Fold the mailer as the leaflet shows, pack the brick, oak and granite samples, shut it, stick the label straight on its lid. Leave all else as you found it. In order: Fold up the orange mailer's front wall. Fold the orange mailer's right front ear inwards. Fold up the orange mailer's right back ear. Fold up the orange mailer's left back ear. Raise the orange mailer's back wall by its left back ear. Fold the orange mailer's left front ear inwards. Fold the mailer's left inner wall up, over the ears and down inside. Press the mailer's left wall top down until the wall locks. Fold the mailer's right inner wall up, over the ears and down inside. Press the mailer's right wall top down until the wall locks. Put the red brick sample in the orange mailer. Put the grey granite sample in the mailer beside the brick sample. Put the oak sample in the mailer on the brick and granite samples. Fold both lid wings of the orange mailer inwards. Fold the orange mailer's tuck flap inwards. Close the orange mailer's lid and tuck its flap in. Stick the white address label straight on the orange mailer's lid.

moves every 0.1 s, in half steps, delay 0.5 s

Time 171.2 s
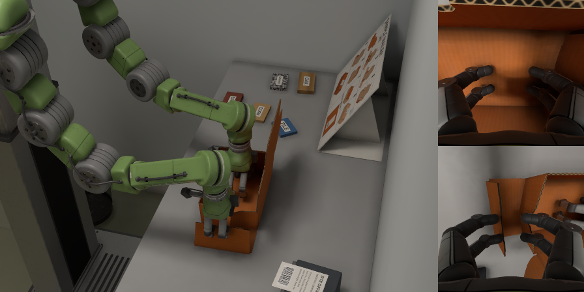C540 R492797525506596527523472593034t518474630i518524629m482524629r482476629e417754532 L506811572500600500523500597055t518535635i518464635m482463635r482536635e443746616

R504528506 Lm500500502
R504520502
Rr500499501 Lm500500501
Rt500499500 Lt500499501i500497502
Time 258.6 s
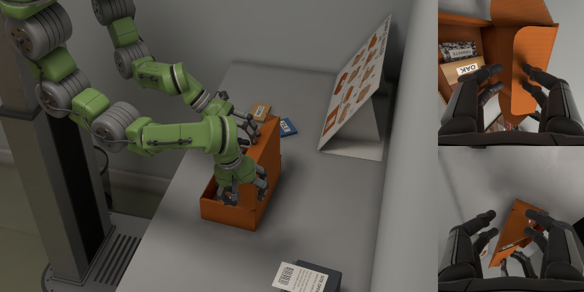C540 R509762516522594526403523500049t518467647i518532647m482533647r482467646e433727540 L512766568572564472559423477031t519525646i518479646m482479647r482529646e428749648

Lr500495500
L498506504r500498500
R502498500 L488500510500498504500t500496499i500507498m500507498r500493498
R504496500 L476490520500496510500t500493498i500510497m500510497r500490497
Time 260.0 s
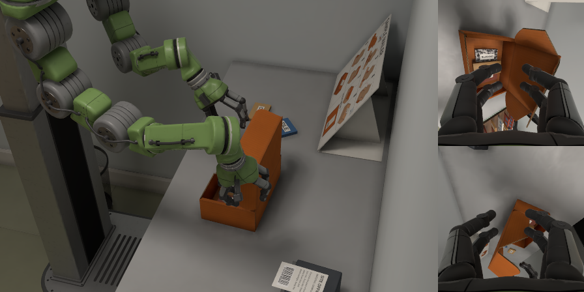C540 R510761516522594526403523500049t518467647i518532647m482533647r482467646e434726539 L505761588553582476582444488039t518528647i518473647m482473646r482527646e427745654

L594512515496502532500t500503500i500497500m500497500r500503500
L584508499496518520500
L558500488496534506500
L536494480494542494500
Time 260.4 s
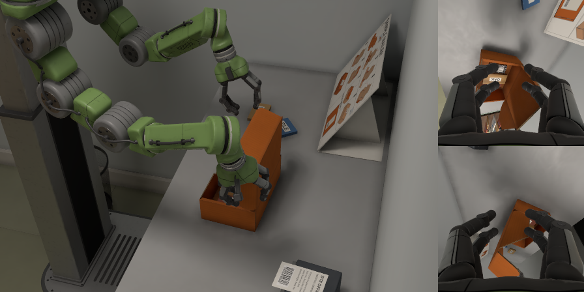C540 R510762516522594526403523500049t518467647i518532647m482533647r482467646e434726539 L513761605528593478596471499044t518530647i518470647m482470647r482529646e436739653

L520492476494546486500
L516490476494546484500
L514492476494546484500
L516494478494546484500
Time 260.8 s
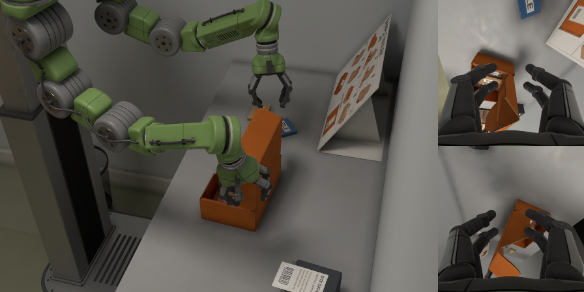C540 R510762516522594526403523500049t518467647i518532647m482533647r482467646e434726539 L532764609503597475600496499049t518533647i518468647m482468647r482532646e460728648

L514494480494540486500
L512492484496534488500
L506494488496526492500
L502496494498516496500
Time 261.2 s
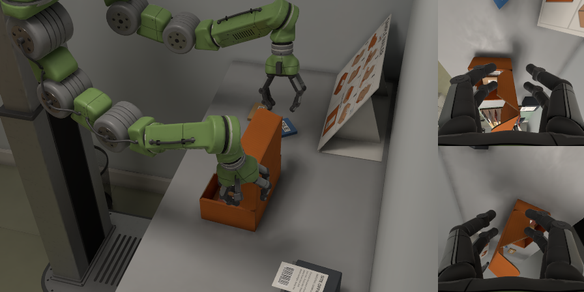C540 R510761516522594526403523500049t518467647i518532647m482533647r482467646e434726540 L538763604500596470594490467050t518533647i518467647m482467646r482533646e467726646

hold
hold
hold
hold
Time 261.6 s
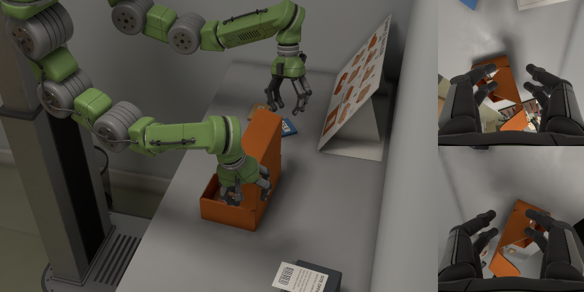C540 R510762516522594526403523500049t518467647i518532647m482533647r482467646e434726539 L541762600500594467578480441050t518533647i518467647m482467646r482533646e471725644

hold
L498498500
L498500500
hold
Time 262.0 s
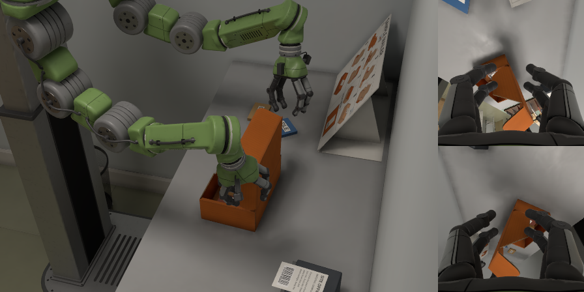C540 R510762516522594526403523500049t518467647i518532647m482533647r482467646e434726539 L542762599499594466573478436050t518533647i518467647m482467646r482533646e472725644

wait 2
R500500512 L492500492498500498500
R500500524 L484500482
R502502536 L476500472
R504502544 L472500464
R506502550500500498500 L470500462500502498500
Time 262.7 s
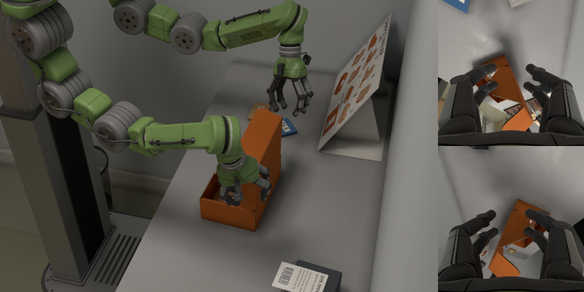C540 R510762516522594526403523500049t518467647i518532647m482533647r482467646e434726539 L542762599499594466573478436050t518533647i518467647m482467646r482533646e472725644

R508500548 L472500460498502498500
R506500542500500498500 L478500466498500498500
R504500530 L482500476
R496504520 L484504488
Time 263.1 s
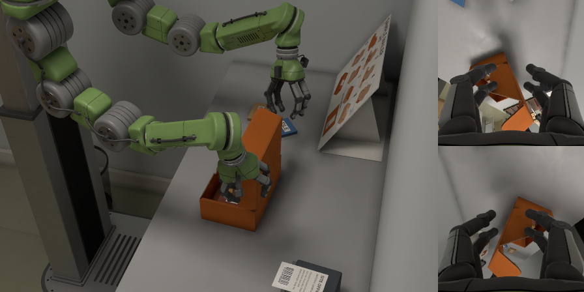C540 R511762520522594526403523500049t518467647i518532647m482533647r482467646e434727542 L539762595500594466573477436050t518533647i518467647m482467646r482533646e470726643

R492506514500500498500 L486508498
R488510510 L486510504498500498500m500502500
R486514508498500498500 L484512506
R484514508 L482514506498500498500
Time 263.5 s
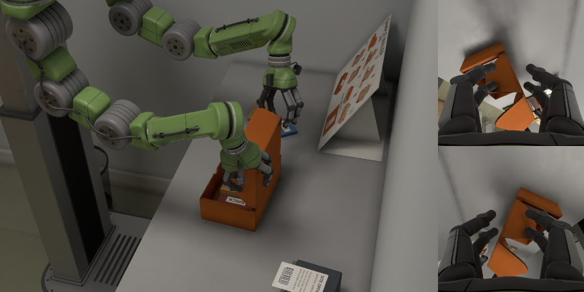C540 R512762529523594526403524500049t518467647i518532647m482534647r482467646e433730546 L534762586501594465572475435050t518533647i518467647m482466647r482533646e467727640

R480516510500500498500 L482516508
R480518508500500496500 L480518508500500496500
R478522508498502496500 L480522508
R478524510498502496500 L478524508498500496500
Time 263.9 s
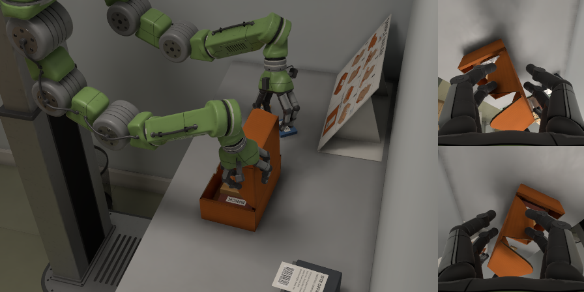C540 R511764532524594525403525500049t518467647i518532647m482533647r482467646e431732548 L531764585501594465572475435050t518533647i518467647m482466646r482533646e465729640

R480526510498500496500 L480526508498500496500
R482530508498500496500 L482530508498498496500
R484532508498500496500r500502500 L482534506498500496500
R484534508498500494500r500503500 L484534506498500494500
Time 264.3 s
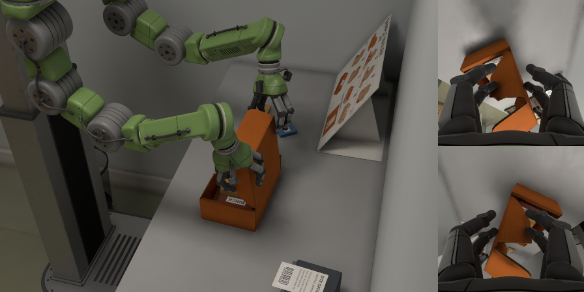C540 R508767534526593525404526500049t518467647i518532647m482533647r482467647e426735550 L528767586503593464571473435050t518533647i518467647m482467646r482533646e460733642

R486532506498500494500m500499500 L486534506498500494500
R488532504498500494500r500504500 L488532506498500494500
R492530504498500494500m500498499 L490530504498500494500r500498501
R494528504498500496500r500505500 L494528502498500494500r500497501
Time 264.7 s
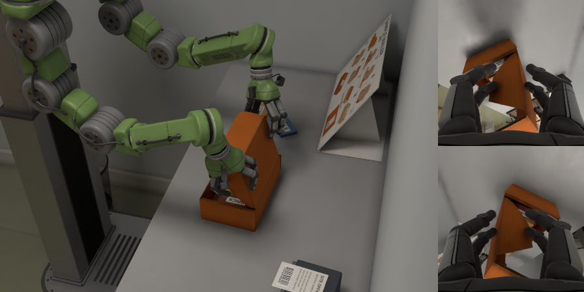C540 R504773535529593523404529500049t518467647i518532647m482533647r482465647e420740553 L524773588506593463571470436050t518533647i518467647m482467646r482534646e455738644

R496524502498500496500m500497499 L498524500498500496500r500496500
R498520500r500506500 L498518500
R500516500498500498500m500496500 L498512500498500498500r500495499
Lm500502500
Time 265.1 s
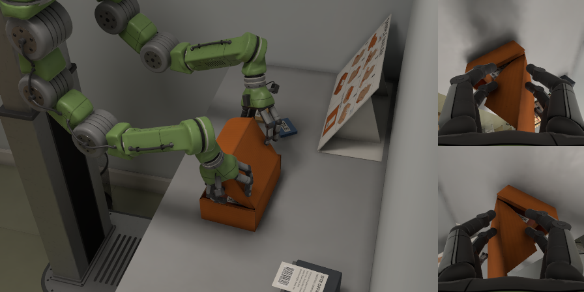C540 R501780536532592522406533499049t518467647i518532647m482534647r482465647e415744555 L521780589510592462569466436050t518533647i518467647m482467647r482535646e449742647

Rm500496500r500506500 L500504502
Lm500503500r500496500
Rm500495500
R498502500 L500498502t500503500i500497500m500501500r500499500
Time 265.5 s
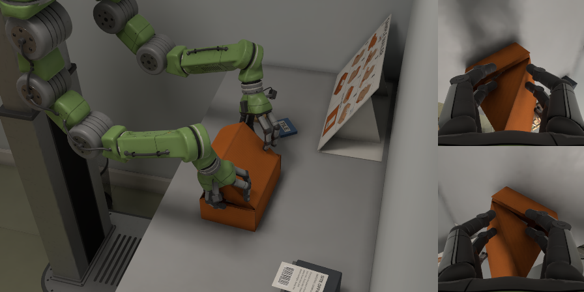C540 R501785536535591521407536499049t518467647i518532647m482534646r482465647e412746557 L521785589512591461568464437050t518533647i518467647m482466647r482535647e446745648

R496502496 L504492512t500509500i500491500m500494500r500506500
R496502492r500506500 L506482524502498500500t500511500i500489500m500490500r500510500
R494502492m500496499r500507499 L500456534504494502500m500489499r500510500
R494500494 L490434542508490504500m500493499
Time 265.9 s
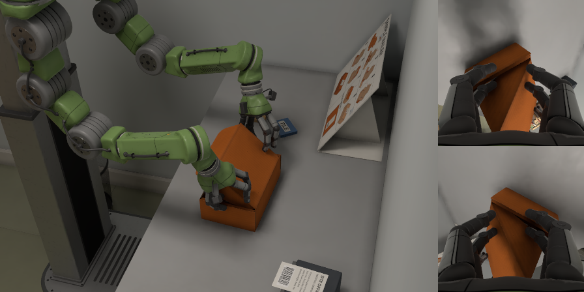C540 R501786536536591521407537498049t518467647i518532647m482534647r482466647e411746557 L521786589513591460568462437050t518533647i518467647m482465647r482534646e446745649

R496500496 L474420536514486506500m500498500
R496500498r500509499 L458416524518480508500m500501500r500501500
Rm500498500r500509499 L448426500520478510500
Rm500499500r500509498 L444446474520476512500
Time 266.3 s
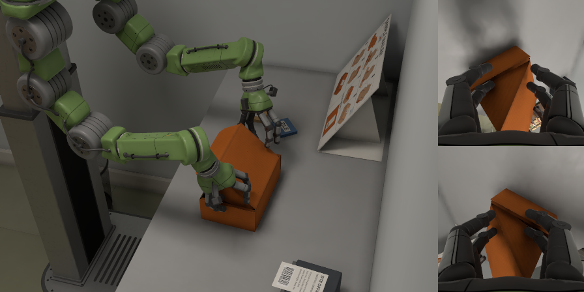C540 R501786535536591521407537498049t518467647i518532647m482532647r482465647e411746557 L522783593513591461569463437068t519542647i518459647m482459647r482540647e446745649

L446478444520476512500
Rr500509498 L449504422520478512500
Rm500499500 L451516412520478512500
L453520412518480510500
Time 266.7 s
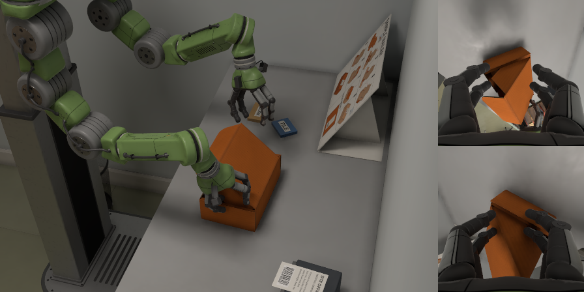C540 R500786535536591521407537498049t518467647i518532647m482531646r482465647e411746557 L516767599513595471577472443073t519544647i518456647m482455647r482544647e445740649

Rm500500501r500508499 L457528418512484506500
R498500500t500498500i500503500m500502500r500506499 L461536430508488504500
R502492490498498502500t500492500i500509500m500509500r500499500 L472534450504494502500
R508486480494492506500t500487500i500514500m500517500r500491500 L486526472
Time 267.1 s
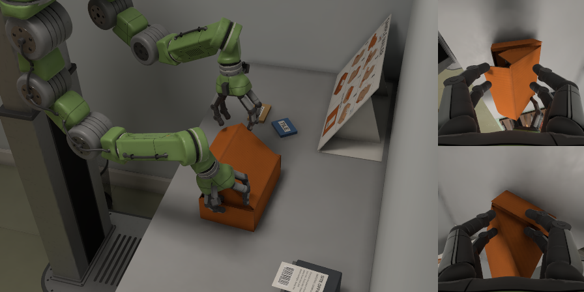C540 R500786535536591521407537498049t518467647i518532647m482532646r482467646e411746557 L504764587509599488588487455073t519544647i518456647m482455647r482544647e444732642

R526486478488482510500t500488500i500512499m500519499r500487500 L496516490
R542492484482472514500m500509500r500487501 Lr500499500
R550498490480468518500m500501500r500492500 L500504502498500500500t500499500
R550506492478470518500 L500504502498500498500
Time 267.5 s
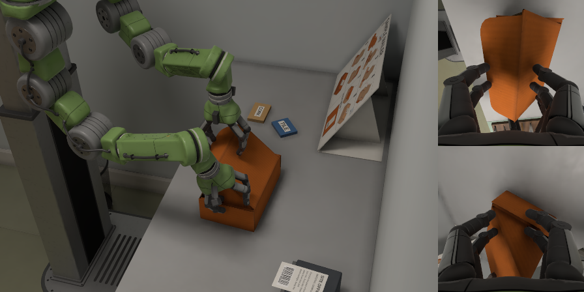C540 R500786534536591521407537498052t518466647i518534647m482533647r482467646e411746557 L496771570505600499593495464073t519544647i518456647m482455647r482544647e446728630

R544518496478470516500i500501500 L500504502
R532532500480470514500 L500504502498500498500
R516548506484476512500 L500504502498500496500
R502556512488482508500 L502506502498500494500
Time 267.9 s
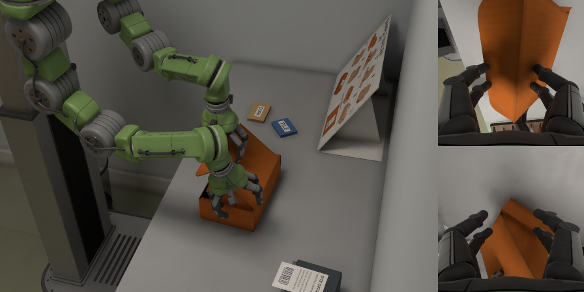C540 R507784530525595517406528480078t518453647i518547646m482550647r482455647e421742552 L495774567505600498593494464074t519545647i518455647m482455647r482545646e446729628

R492542518492490504500 L504506502496500492500m500501500
R490520520 L504508502494500490500t500499500i500501500
L508510500496500490500
R496500506 L512510498496500490500
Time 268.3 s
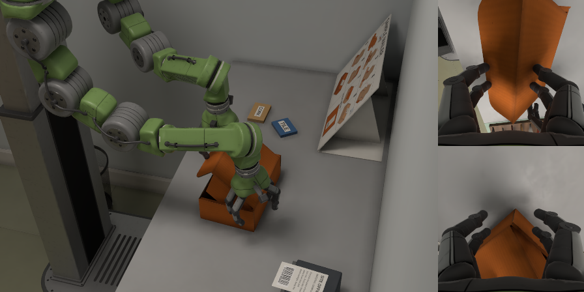C540 R515792529508599505411510455079t518453647i518547646m482548647r482453646e437735551 L496774567508600497593492464073t519545647i518455647m482455647r482545646e445730629

L514512496496500492500
L516512496
L516510494500500500500t500501500
L514510496502500502500
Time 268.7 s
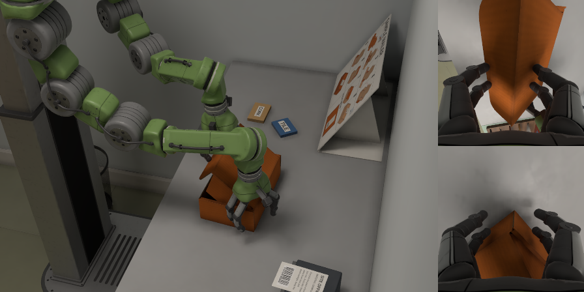C540 R514798531506600502413506451079t518453647i518547646m482548647r482453646e436737553 L497776567514599495592485465073t519544647i518456647m482456646r482544647e444733630

L512506496500500502500
L508504498500500504500
L504502500
Lm500502501
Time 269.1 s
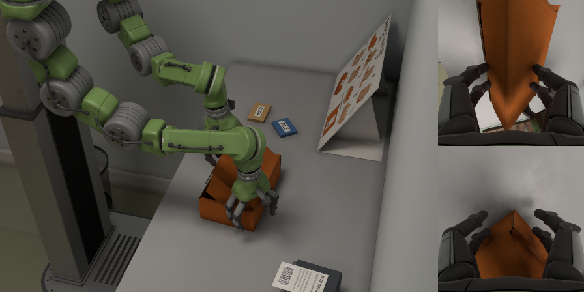C540 R514798532507600502413507451079t518453647i518547646m482548647r482453646e436737553 L500778566517598493592482465072t519544647i518456647m482455646r482544647e444735630

hold
hold
hold
hold
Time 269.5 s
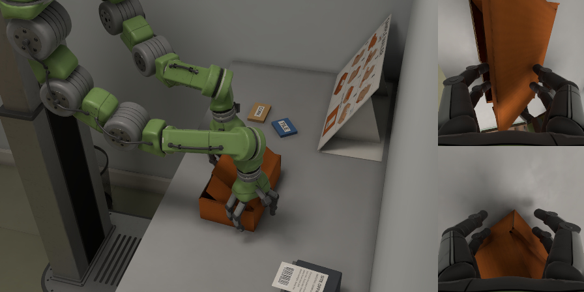C540 R514798532507600502413507451079t518453647i518547646m482548647r482453646e436737553 L502780565514599494592485465073t519544647i518455647m482455646r482544647e447733628

R500500500 Li500502500
Lm500503500
R500498502
Lm500503499
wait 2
L498502502502502502500
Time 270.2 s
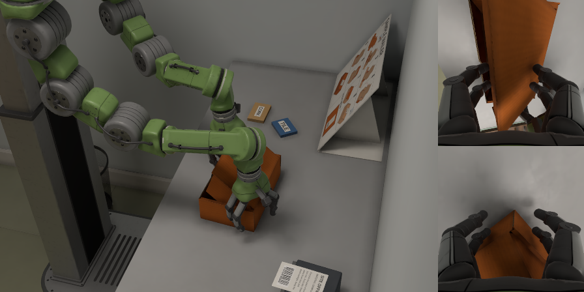C540 R514798532506600502413507451079t518453647i518547646m482548647r482453646e436737553 L503780565514599494592485465073t519544647i518455647m482455647r482544647e447733628

L496508502502502504500
L496512504500502502500
L494516504
L492520506t500499500
L490520506502500504500m500501501
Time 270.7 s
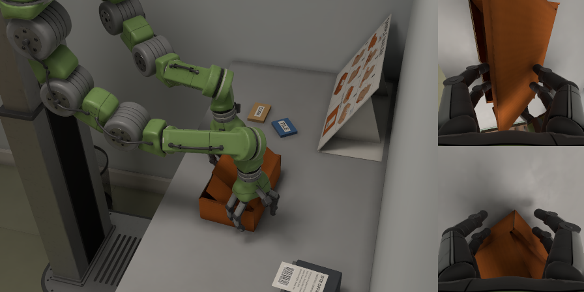C540 R514798532507600502413507451079t518453647i518547646m482548647r482453646e436737553 L502780565514599494592485465073t519544647i518456646m482456646r482544647e447733628

L488520506504500506500
L488518506504500508500
L486520508504500508500t500498500
L482518510504500508500
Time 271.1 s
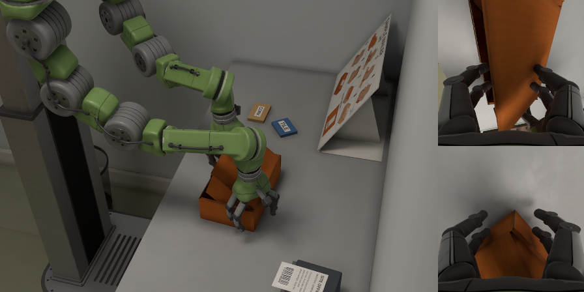C540 R514798532507600502413507451079t518453647i518547646m482548647r482453646e436737553 L502782565513599494592486463074t519545647i518456647m482456646r482545646e447734628

L480518510504500510500t500496500i500505500m500505500r500494501
L482518510504500510500t500490500i500512499m500511499r500486500
L484518508504500510500t500489500i500513499m500512499r500483500
R498496500 L486518508504500508500t500490500i500513499m500512499r500481499
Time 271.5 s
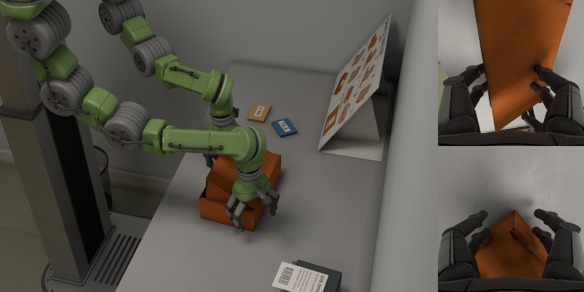C540 R514798532507600502413507451079t518453647i518547646m482548647r482453646e436737553 L500784565510599496592489463075t519546646i518455647m482455647r482546646e446734628

R500488492 L488520508t500489499i500514498m500513498r500480498
R502474484500502500500t500502500i500497500m500498500r500503500 L490524508502500502500i500512499r500483499
R506448478t500508500i500491500m500492500r500509500 L492526506t500496499i500506499m500506499r500490500
R506428476500504500500t500511500i500487500m500489500r500512500 L496522504500500500500t500495499i500507499m500506499r500493500
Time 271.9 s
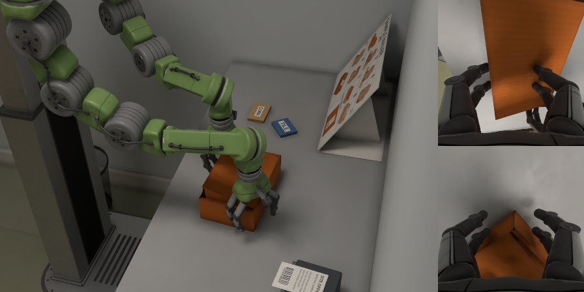C540 R514798532506600502413507451079t518453647i518547646m482548647r482453646e436737553 L497787566506600497593493463069t519544647i518459646m482459647r482548646e446734629

R496422472500512500500t500510500i500488500m500488500r500512500 L498522504t500503501i500496501m500495501r500504501
R480432470500522498500t500511500i500488500m500488500r500512500 L498524504t500509501i500489501m500488501r500511501
R470452472500530498500t500503499i500495499m500495499r500505499 Lt500512501i500485502m500484502r500515502
R466470476502534498500t500516496i500478494m500478494r500522494 L496520504t500511500i500483502m500483501r500515501
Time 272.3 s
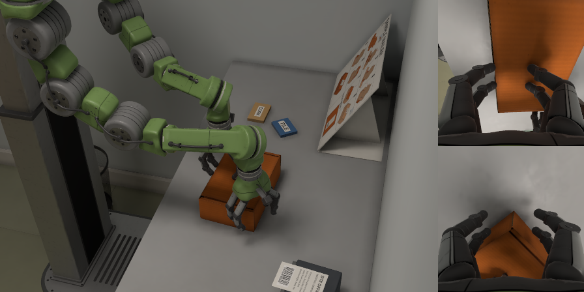C540 R514792529507600502413507452073t518455647i518544646m482546647r482456646e437735552 L495790567505600498593494463050t519533646i518467646m482468646r482533645e445736630

R462478478502534496500t500504500i500497500m500496500r500503500 L494504504t500505500i500484502m500483501r500513500
R460480478500534496500t500510498i500487497m500486497r500513497 L494480506502498500500t500496500i500499502m500499501r500499500
R460478478500534498500t500496502i500507503m500506503r500493503 L506444514500486498500t500489500i500510500m500511500r500489500
R460476480500534498500t500497501 L518424524498470500500t500488500i500510499m500512500r500488500
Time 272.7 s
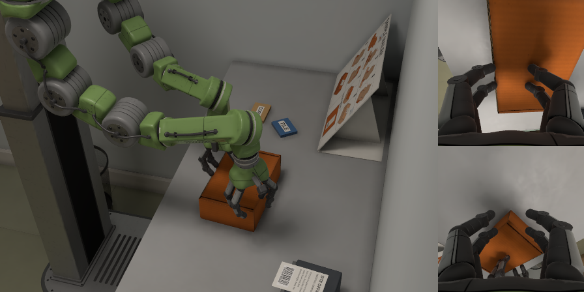C540 R512778523509600501408509462048t518467647i518532646m482533647r482468647e437732550 L495790567505600497593494463058t519538646i518465645m482465645r482537646e445736630

R458476482500534496500m500507502 L532442536498454502500t500488500i500510499m500511500r500488500
R460478482502534496500 L544466542500442502500t500488500i500512500m500512500r500488500
R462480480502534498500 L548482546500436502500t500488500i500512500m500512500r500488500
R464480480500532498500 L550488544500436502500t500489500i500512500m500512500r500488500
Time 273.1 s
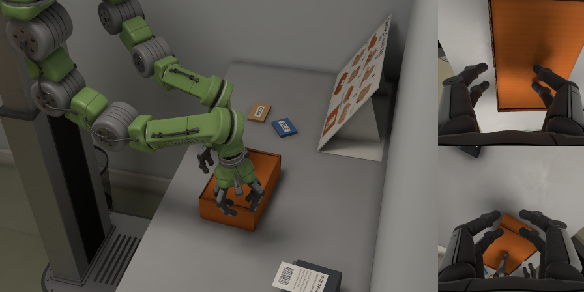C540 R504774518512599499402512487027t518477645i518520644m482521644r482480644e430734550 L495787568504600498594495465073t519543647i518454647m482454647r482547647e445735629

R466482482500530498500 L548490544500436502500t500495500i500512500m500512500r500488500
R470482484500526498500 L546488546498436502500t500496500i500505500m500505500r500495500
R476488490500518498500 L546488546498436502500i500505500m500505500r500495500
R486492496500510498500 L546488546500436502500t500497499i500504499m500504499r500496499
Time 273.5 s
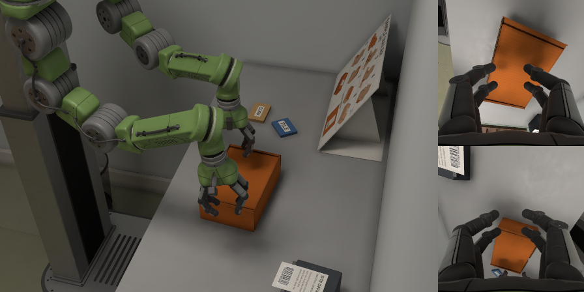C540 R496769513515599497402515513038t518473646i518527646m482527647r482473647e424735550 L503776575504600499600496500042t519527647i518468647m482469647r482531647e448729631

R494496498500506500500 L548488546500438502500t500491497i500512496m500513496r500487496
R498498500 L548490544500438502500t500499499i500502499m500503499r500498499
L544490540498442500500t500503501i500499501m500498501r500502501
L534490534498452500500t500505502m500494502
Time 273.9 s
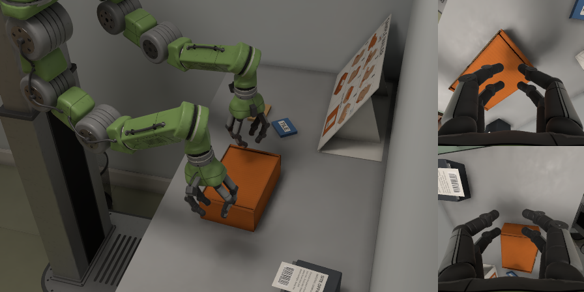C540 R489765509516598494408518534039t518473646i518527646m482527647r482473647e419736550 L515774586502600499585498552022t519518647i518480647m482481647r482520647e454725634

L522492526500466500500e518498504
L514496516500478500500e514502502
L506498508
hold
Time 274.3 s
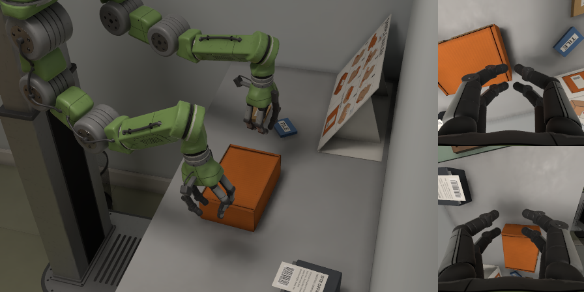C540 R488765508516598494409518536039t518473646i518527646m482527647r482473647e419736550 L524772594501600500557500582012t519514645i518486645m482488645r482513645e459721636

hold
R498498502 L498498502500500500500
hold
R496500500498498502500
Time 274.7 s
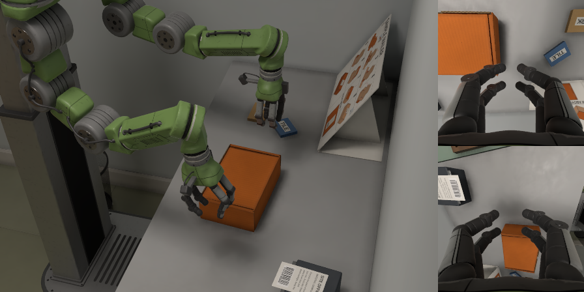C540 R488765508516598493408518536039t518473646i518527646m482527647r482473647e419736550 L529771598500600499537500593018t519517647i518483646m482483646r482517647e462720637

R494504492494498504500
R488510480488498506500
R482516466480496508500
R478522456474494510500
R472522446466492514500
R468518436460488518500e488508510 Le502502498
